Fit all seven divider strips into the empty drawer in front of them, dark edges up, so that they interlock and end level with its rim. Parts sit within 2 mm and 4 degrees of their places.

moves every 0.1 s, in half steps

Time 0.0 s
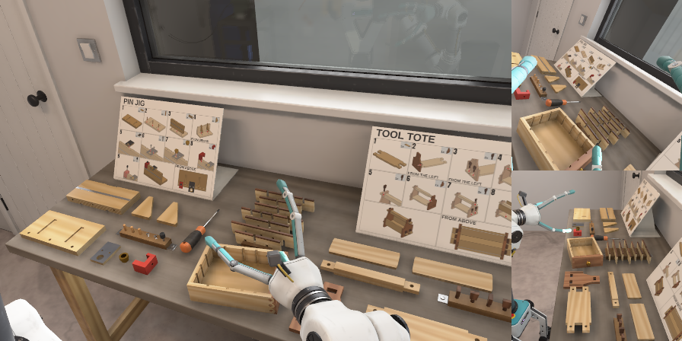C533 R490627402463507593593508536175t500404700i583548700m417548700e509706310

R497498499
B504496503
B513487510
B524475519
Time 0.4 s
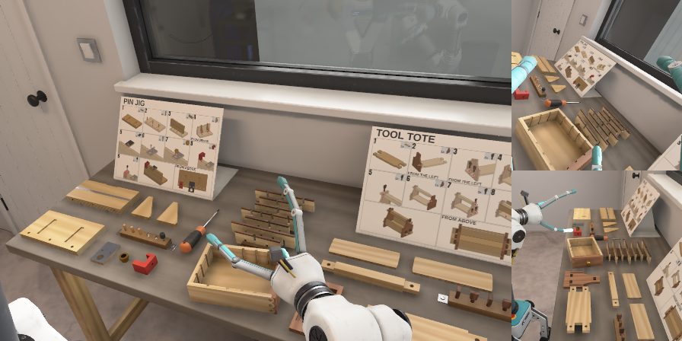C533 R490626404462507592592508537175t500404700i583548700m417548700e512706311

B533466526
B535464528
B529470523
B518482515
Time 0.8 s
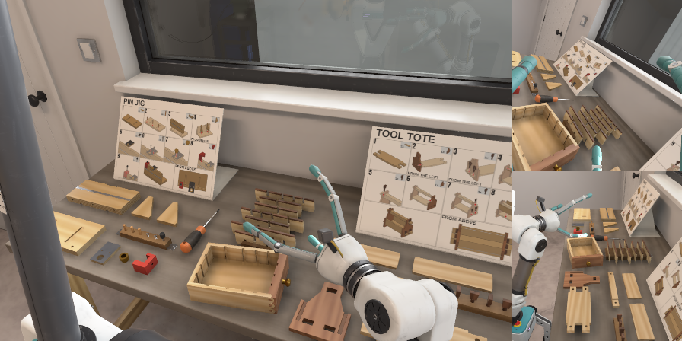C533 R508627413455506589589509544175t500404700i583548700m417548700e531706321

hold
B501501501
B500502500
B502499501
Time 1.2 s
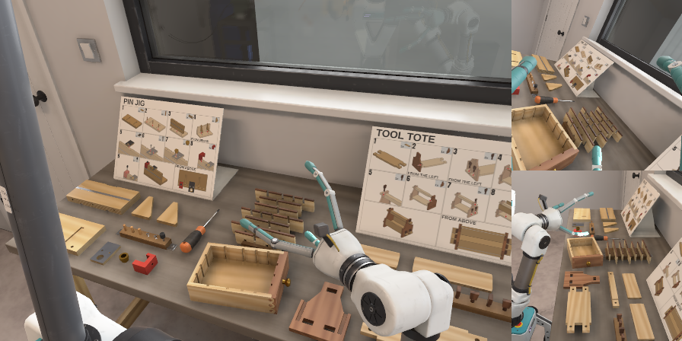C533 R505626415455507589589508545175t500404700i583548700m417548700e534706325

B502496502
B503494503
B504494503
B505495503
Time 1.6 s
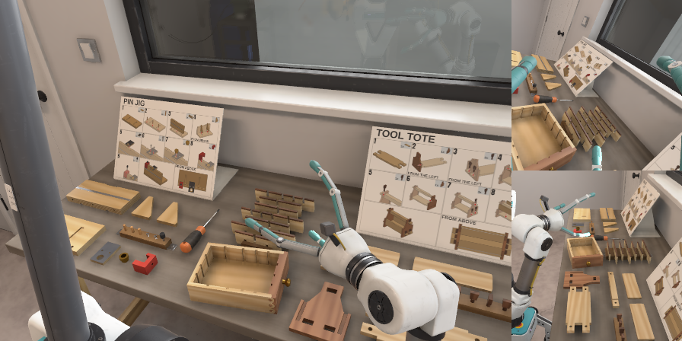C533 R508627416454507589589508545175t500404700i583548700m417548700e536706325

B505495504
B505495505
B506494505
B507493505
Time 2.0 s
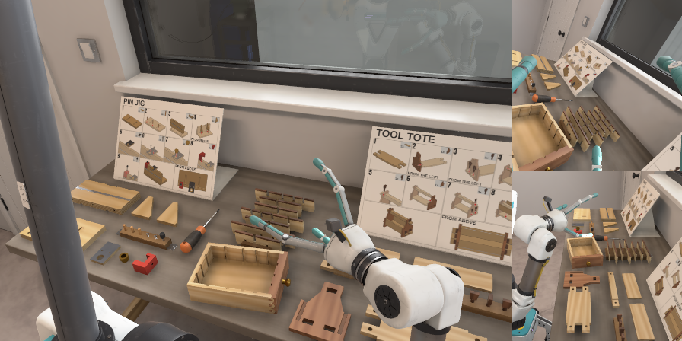C533 R510627418453507588588508547175t500404700i583548700m417548700e539706327

B507493505
B507493506
B507492506
B508492506
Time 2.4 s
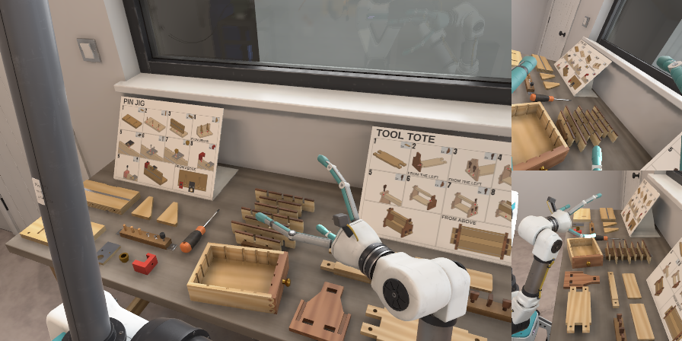C533 R512627420452507587587508548175t500404700i583548700m417548700e543706330

B508492506
B508492507
B508491507
B508491507
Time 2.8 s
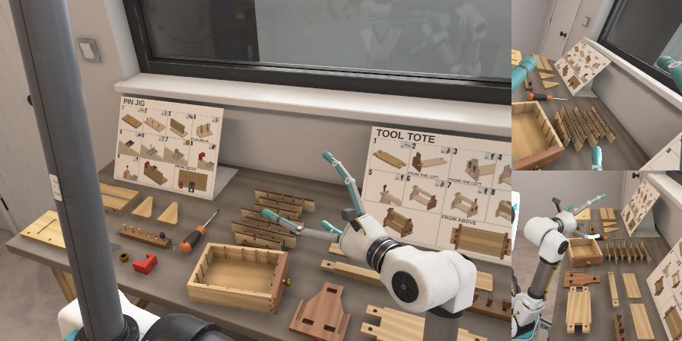C533 R515627423450507586586508550175t500404700i583548700m417548700e548706333

B508492506
B508492506
B507493506
B507493506
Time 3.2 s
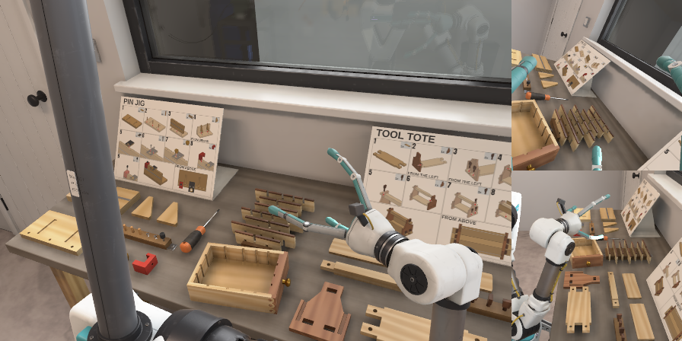C533 R518627425448507585585508551175t500404700i583548700m417548700e552706337

B507493506
B507493505
R497498499 B506493505
B505494504
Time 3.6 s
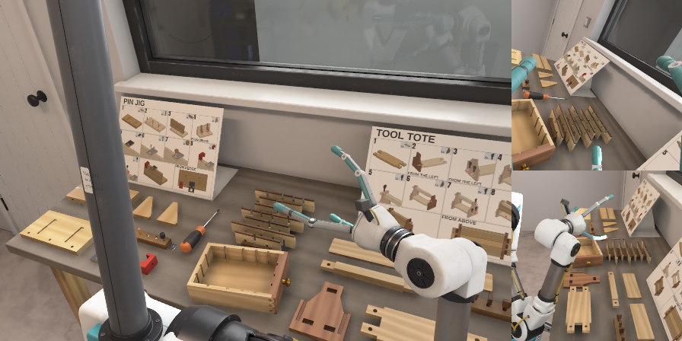C533 R521627428447507584585508553175t500404700i583548700m417548700e556706339

B505495504
B505495504
B504496503
B503496503
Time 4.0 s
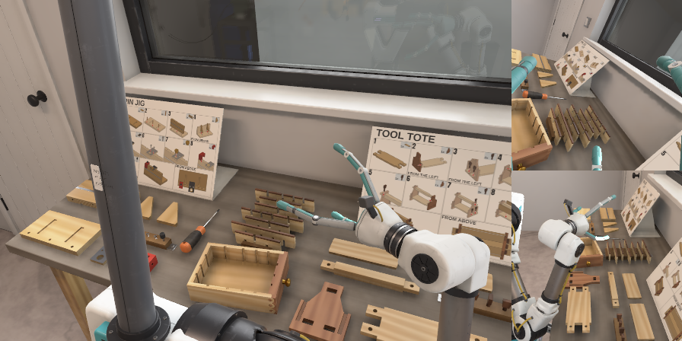C533 R522627429446507584584508553175t500404700i583548700m417548700e559706342

B502497502
B502498502
hold
hold
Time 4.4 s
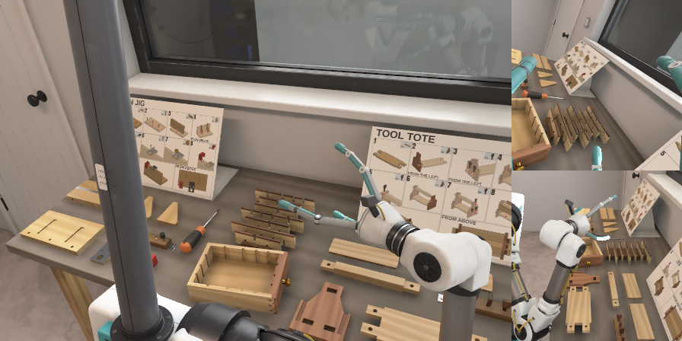C533 R523627430446507584584508554175t500404700i583548700m417548700e560706342

hold
hold
hold
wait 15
Re504498484
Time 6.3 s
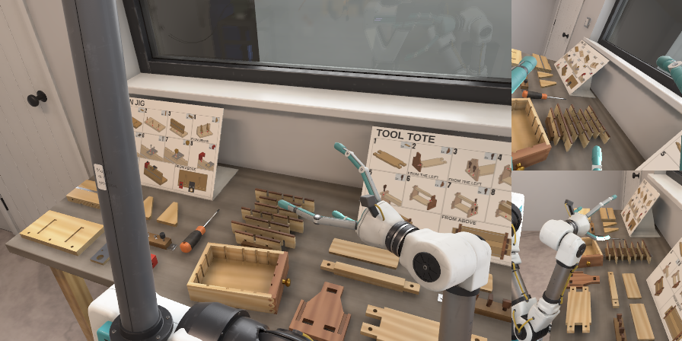C533 R523627430446507584584508554175t500404700i583548700m417548700e560706342

Re519486451
Re535472418
Re544458396
Re545450389
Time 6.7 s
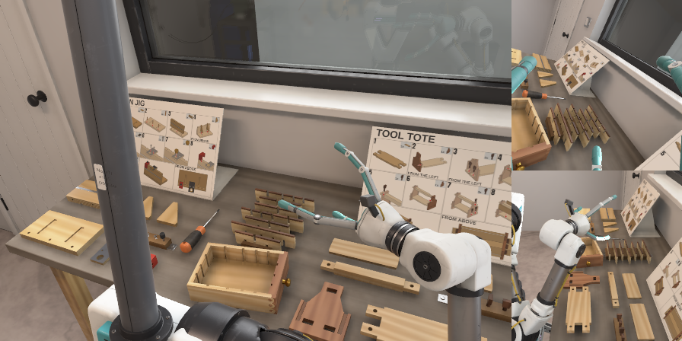C533 R523627430446507584584508554175t500404700i583548700m417548700e564702333

Re543442390
Re539436394
Re533432400
Re530430407
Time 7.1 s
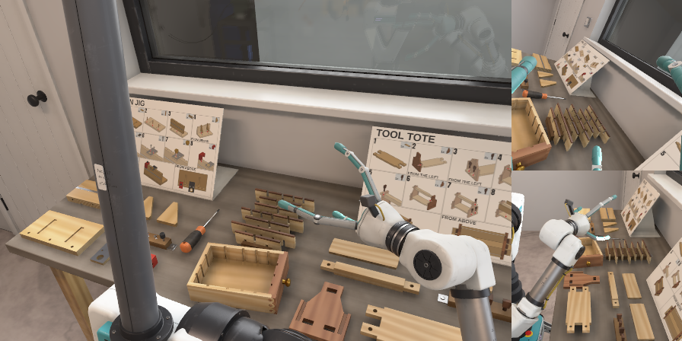C533 R523627430446507584584508554175t500404700i583548700m417548700e571692316

Re521442426
hold
hold
hold
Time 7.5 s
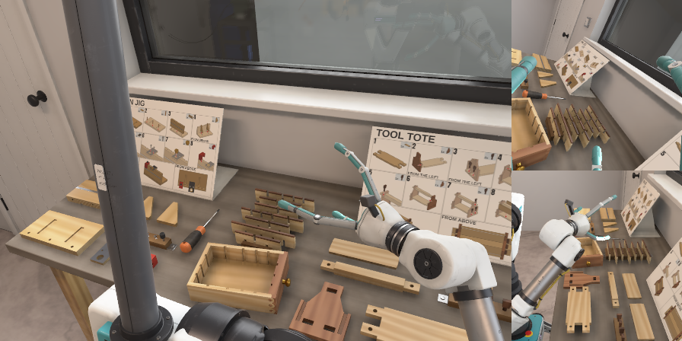C533 R523627430446507584584508554175t500404700i583548700m417548700e574684307

hold
R497498502
R494504513496498498500t500506500i495497500m505497500
R493510530492496495500t500512500i490494500m510494500
R487520555488494491500t500512500i490494500m510494500
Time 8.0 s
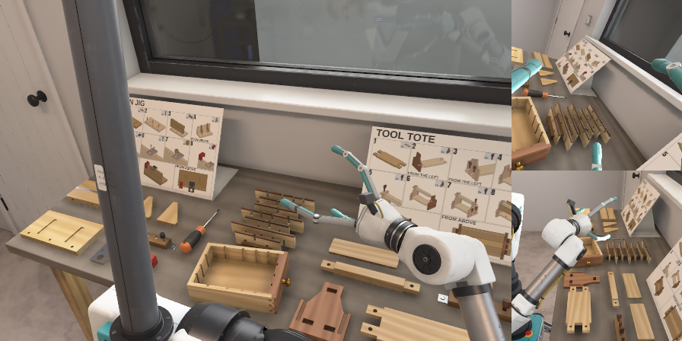C533 R522628432445509583583508555161t500414700i575543700m425543700e576682308

R482530574483492487500t500511500i491495500m509495500
R477538589479490485500t500511500i490495500m510495500e545440582
R474542595477488481500t500511500i490495500m510495500e533466620
R466546602473488479500t500511500i491495500m509495500e520484649
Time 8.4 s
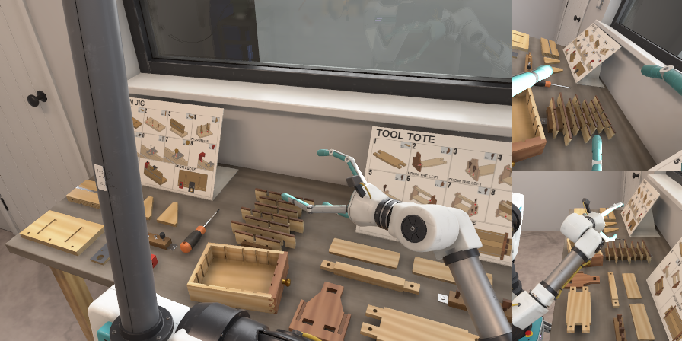C533 R519635445441522578581508559132t500428700i563537700m437537700e583673320

R457552610472486477500t500511500i491494500m509494500e508486668
R448556616470484474500t500511500i491494500m509494500
R442558617468482470500t500511500i490494500m510494500
R439548619465482465500t500511500i490494500m510494500e481442685
